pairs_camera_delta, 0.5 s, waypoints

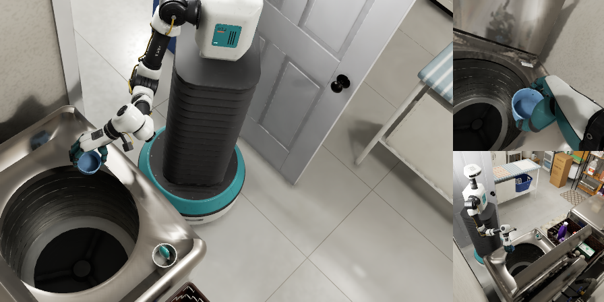R -455 38 1680, -31 67 68, -91 1 -42, 69, tips 15 6 125, 21 90 125, 4 89 125, -13 84 122, -27 86 109. Camera 1641, 17 -49 -86

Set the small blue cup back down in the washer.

position x=-77 y=-68 z=+60 rotation rx=-22.7 ry=+9.4 rz=+18.0 grip=-15 thumb thumb_x=+1 thumb_y=+25 thumb_z=-3 index index_x=+0 index_y=-12 index_z=+0 middle middle_x=+0 middle_y=-10 middle_z=-1 ring ring_x=+0 ring_y=-2 ring_z=+0 little little_x=+0 little_y=+1 little_z=+0
